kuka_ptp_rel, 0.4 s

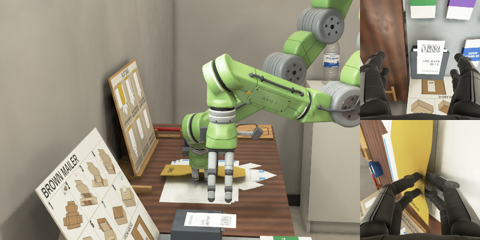R joints -33 27 6 38 5 -119 -12, 479 -114 34, 0 -70 -72, 0 72 -70, 0, tips 18 -6 147, 18 9 147, -18 9 147, -18 -6 146. L joints 21 -17 41 88 122 146 11, 410 322 150, 0 0 -100, 0 100 0, 126, tips 18 74 147, 18 -74 147, -18 -74 147, -18 74 147. Torso joints 836. Base. Camera 374 1618 617, 10 -97 -24, -100 -10 0

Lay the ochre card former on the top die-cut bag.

R: PTP_REL {A1 2.92, A2 -8.36, A3 5.38, A4 9.64, A5 4.30, A6 0.38, A7 -5.44}
R: GRIP(14.7)
R: SET_thumb({thumb_x 0.0, thumb_y -11.2, thumb_z 0.1})
R: SET_index({index_x 0.0, index_y 9.7, index_z -0.4})
R: SET_middle({middle_x 0.0, middle_y 9.8, middle_z -0.3})
R: SET_ring({ring_x 0.0, ring_y -10.2, ring_z 0.2})
L: PTP_REL {A1 0.03, A2 0.06, A3 -0.03, A4 -0.05, A5 0.03, A6 -0.03, A7 -0.01}
